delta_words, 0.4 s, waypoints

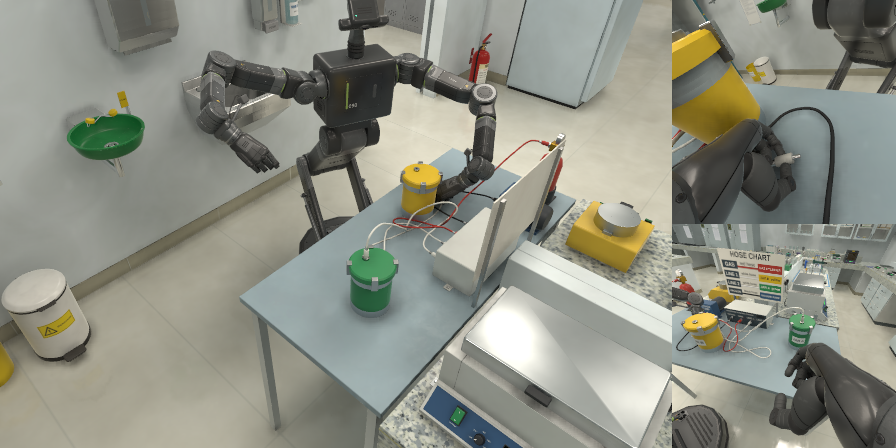R -197 816 1255, 38 85 37, 69 0 -72, 15, tips 18 26 107, 17 68 108, 6 44 75, -10 40 66, -21 39 59. L 411 1129 1489, 2 96 29, 100 -4 7, 2, tips 19 -35 106, 19 -58 106, 6 -45 63, -10 -42 56, -22 -42 51. Base. Camera 1126, 0 64 76, 100 0 0

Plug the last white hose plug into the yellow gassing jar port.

R right 0 tipnear 1 open 1t500500500i500500500m500500500r500500500l501500500 L right 2 up 53 away 21 tipaway 0 close 2t500491494i502509496m500499498r500500500l500499499 B500500500
